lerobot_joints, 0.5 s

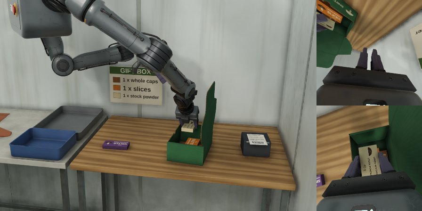R joints 51 33 -91 65 -19 -5 -116, 592 -149 137, 44 43 -79, 69 -72 0, 53. L joints 9 -9 -14 95 16 -70 -19, 585 89 289, 55 -15 -82, 26 96 0, 15. Torso joints 726. Base. Camera -300 -1473 766, 46 83 -32, 88 -48 1
{"right_j1.pos": 50.5, "right_j2.pos": 32.6, "right_j3.pos": -90.7, "right_j4.pos": 65.1, "right_j5.pos": -18.7, "right_j6.pos": -5.2, "right_j7.pos": -115.6, "right_grip.pos": 56, "left_j1.pos": 9.0, "left_j2.pos": -8.9, "left_j3.pos": -14.1, "left_j4.pos": 95.1, "left_j5.pos": 15.9, "left_j6.pos": -70.0, "left_j7.pos": -18.7, "left_grip.pos": 16, "t1.pos": 726.0, "forward.pos": 0.0, "left.pos": 0.0, "turn_left.pos": 0.0}

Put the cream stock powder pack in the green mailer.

{"right_j1.pos": 50.1, "right_j2.pos": 30.6, "right_j3.pos": -91.2, "right_j4.pos": 60.7, "right_j5.pos": -18.1, "right_j6.pos": -2.9, "right_j7.pos": -116.5, "right_grip.pos": 53, "left_j1.pos": 9.0, "left_j2.pos": -9.0, "left_j3.pos": -14.0, "left_j4.pos": 95.1, "left_j5.pos": 15.8, "left_j6.pos": -70.1, "left_j7.pos": -18.7, "left_grip.pos": 16, "t1.pos": 725.9, "forward.pos": 0.0, "left.pos": 0.0, "turn_left.pos": 0.0}
